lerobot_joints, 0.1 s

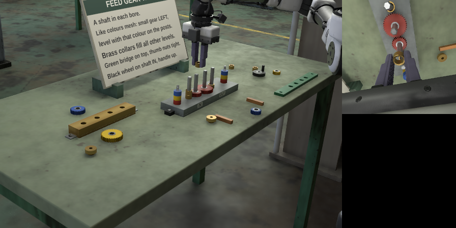R joints 55 99 -82 109 -78 94 -35, 705 9 955, 0 1 -100, -100 0 0, 19. Torso joints 602. Base. Camera -115 1162 1411, 57 -71 -41, -77 -64 4
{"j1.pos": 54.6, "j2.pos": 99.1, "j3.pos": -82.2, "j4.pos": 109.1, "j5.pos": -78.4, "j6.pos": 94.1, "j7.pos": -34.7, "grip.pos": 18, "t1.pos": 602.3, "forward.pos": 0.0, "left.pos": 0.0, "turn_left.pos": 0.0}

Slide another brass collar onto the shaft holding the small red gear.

{"j1.pos": 54.1, "j2.pos": 98.8, "j3.pos": -82.8, "j4.pos": 109.1, "j5.pos": -78.9, "j6.pos": 93.6, "j7.pos": -34.3, "grip.pos": 13, "t1.pos": 602.2, "forward.pos": -0.2, "left.pos": 0.2, "turn_left.pos": 0.0}
